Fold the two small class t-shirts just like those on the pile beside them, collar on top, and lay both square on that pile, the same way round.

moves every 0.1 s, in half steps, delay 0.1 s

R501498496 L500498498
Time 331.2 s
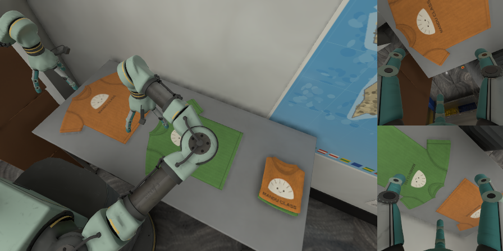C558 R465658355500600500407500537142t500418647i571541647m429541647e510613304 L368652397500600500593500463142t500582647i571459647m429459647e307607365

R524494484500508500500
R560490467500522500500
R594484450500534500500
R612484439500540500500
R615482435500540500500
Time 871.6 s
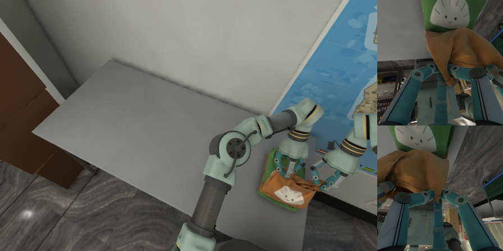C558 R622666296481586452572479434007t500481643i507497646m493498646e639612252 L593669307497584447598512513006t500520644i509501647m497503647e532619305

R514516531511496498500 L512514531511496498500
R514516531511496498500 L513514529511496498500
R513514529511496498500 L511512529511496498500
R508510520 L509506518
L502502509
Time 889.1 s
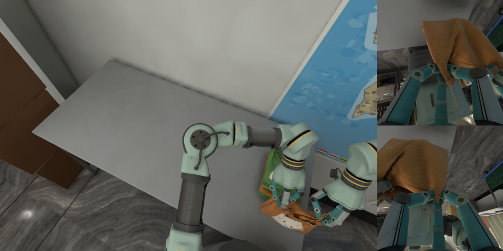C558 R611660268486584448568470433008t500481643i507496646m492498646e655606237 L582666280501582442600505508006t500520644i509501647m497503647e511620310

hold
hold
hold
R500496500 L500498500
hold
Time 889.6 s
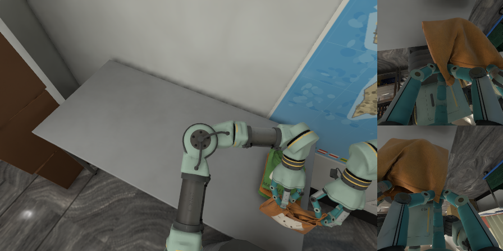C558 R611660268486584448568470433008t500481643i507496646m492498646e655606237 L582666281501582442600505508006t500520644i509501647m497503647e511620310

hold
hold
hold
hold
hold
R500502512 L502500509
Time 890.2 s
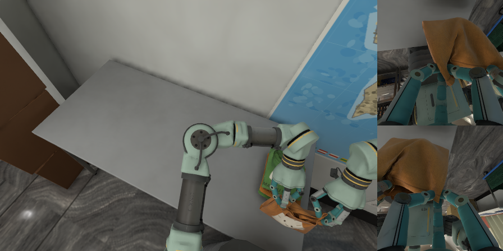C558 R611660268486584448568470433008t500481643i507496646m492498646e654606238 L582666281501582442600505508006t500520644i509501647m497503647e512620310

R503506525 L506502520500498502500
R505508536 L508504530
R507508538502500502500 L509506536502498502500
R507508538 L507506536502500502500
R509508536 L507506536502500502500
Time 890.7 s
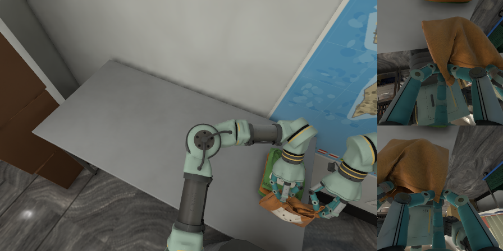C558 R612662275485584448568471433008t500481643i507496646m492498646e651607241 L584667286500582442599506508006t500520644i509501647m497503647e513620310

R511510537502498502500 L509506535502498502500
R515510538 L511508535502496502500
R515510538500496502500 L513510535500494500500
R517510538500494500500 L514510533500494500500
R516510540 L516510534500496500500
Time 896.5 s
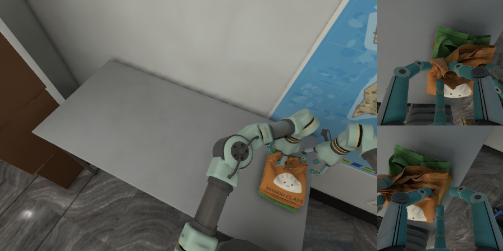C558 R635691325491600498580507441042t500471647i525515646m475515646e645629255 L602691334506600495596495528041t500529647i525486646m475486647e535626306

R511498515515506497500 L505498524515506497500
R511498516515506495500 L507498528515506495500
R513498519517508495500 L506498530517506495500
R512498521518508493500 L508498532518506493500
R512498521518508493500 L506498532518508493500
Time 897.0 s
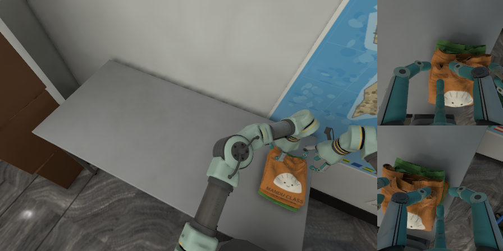C558 R638691329494599509578510438042t500471647i525515646m475515646e648629253 L604691340509599505597490523041t500529647i525486646m475486647e535626306

R510496520518506493500 L508498532518506493500
R510492520515506495500 L506494530515506495500
R512488521515504495500 L507488528515506495500
R513484519515504495500 L507484528515506495500
R513480517515504495500 L505480526513506495500
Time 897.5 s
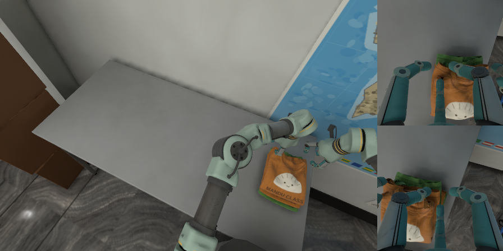C558 R641690335498598521575515436042t500471647i525515646m475515646e650629252 L606691348513598516597484517041t500529647i525486646m475486647e535627306

R509464506511504496500 L498466518511504496500
R505448497507504497500 L494448507507504497500
R502436488504506499500 L490434500505504497500
R500432482 L487432493502504498500
R496434469498504502500 L482434480498504502500
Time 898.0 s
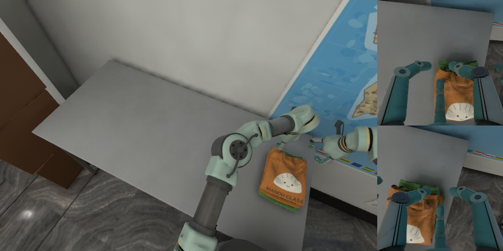C558 R643683337502596528574518435042t500471647i525515646m475515646e651625250 L606683352517596523597480512041t500529647i525486646m475486647e533623306

R489436455491502502500 L477436465493504505500
R485438444487502504500 L473438454487502505500
R482438439487502505500 L470438447487502505500
R479444433484502507500 L469446441484500507500
R476454428482502509500 L466452434482500507500
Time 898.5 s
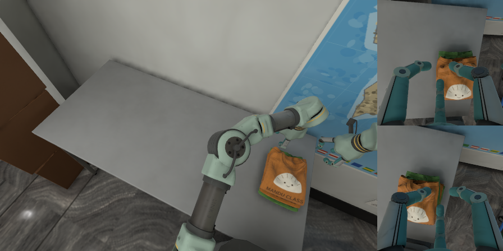C558 R642670328501597523572516432042t500471647i525515646m475515646e653616244 L602670345515597518598483511041t500529647i525486646m475486647e529614304

R472460425480500508500 L465460430480500508500
R473464429482500509500 L465464432480500508500
R480472449487500505500 L475474450
L485484473
hold
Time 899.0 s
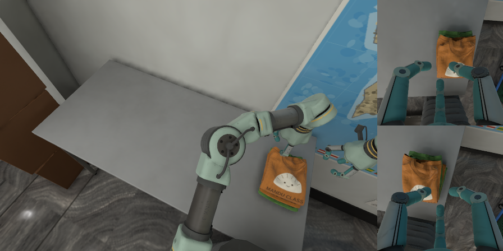C558 R637661314495599512571512430042t500471647i525515646m475515646e656608238 L595661331510599505599489513041t500529647i525486646m475486647e524607302

R498498498
hold
R497498493t500496500i504502500m496502500 L495498495t500504500i504498501m497498500
R498498467505504497500t500488500i511506500m489506500 L474500478505494497500t500512500i511494501m489494500
R498502438509508496500t500481500i517509500m483509500 L451502461509488496500t500519500i517490500m483490500
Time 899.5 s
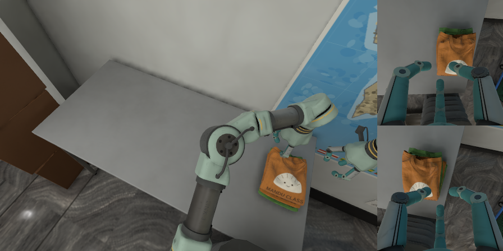C558 R636661313495599510571511430043t500470647i526515646m475515646e656608238 L595661331509599505599490513043t500530647i525485646m474485647e523606302

R499502414513512495500m486508500 L431502447514484493500
R499502406515514495500 L426502442514482493500
R501504404515516495500 L424504442514482493500
R501506406513516495500i501501500 L426506444513482495500
R502506409514516493500 L425506446513482495500
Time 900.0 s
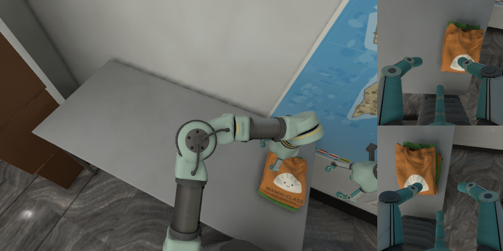C558 R637662297500598519565515426080t500452647i542524646m458524647e668607222 L583662321513598514596484522080t500548647i542476647m458476647e505603303

R500504408514514493500 L425504446513482495500e427486487
R500504408514514493500 L426504444514482493500e429486486
R499504406513514495500 L424504442514482493500
R500504408513514495500 L426504442513482495500
R500504408513514495500 L426506444513482495500
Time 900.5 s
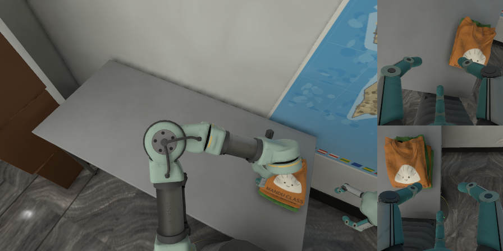C558 R637663278507595529558520421081t500451647i542524646m458524647e677608206 L567663310515595527592476532081t500548647i542476646m458476647e489600300

R500504408513514495500 L428504445513482495500
R501504413513514495500 L429504449511482494500
R500502437509510496500 L448502463507488495500
hold
hold
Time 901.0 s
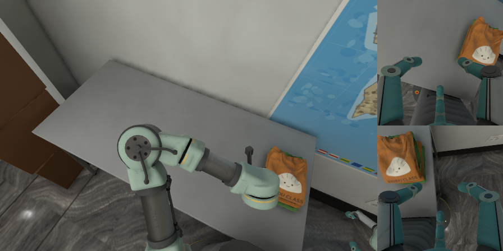C558 R638665260514591538550527418081t500451647i542524646m458524647e682610191 L553665299515592537586469541081t500548647i542476646m458476647e477598297

L500500500
R498500500
hold
hold
hold
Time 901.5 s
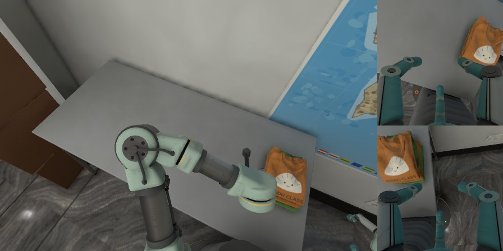C558 R638665259515591538550526417081t500451647i542524646m458524647e682610190 L552665299515592537585469542081t500548647i542476646m458476647e477599297

hold
hold
hold
hold
hold
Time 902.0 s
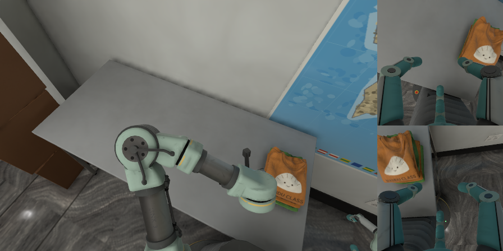C558 R638665259515591538550526417081t500451647i542524646m458524647e682610190 L552665299515592537586469541081t500548647i542476646m458476647e477599297

hold
hold
hold
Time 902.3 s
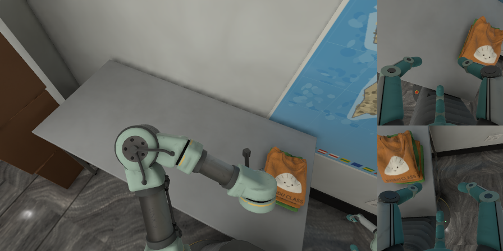C558 R638665259515591538550526417081t500451647i542524646m458524647e682610190 L552665299515592537586469541081t500548647i542476646m458476647e477599297

hold
hold
hold
hold
hold
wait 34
done
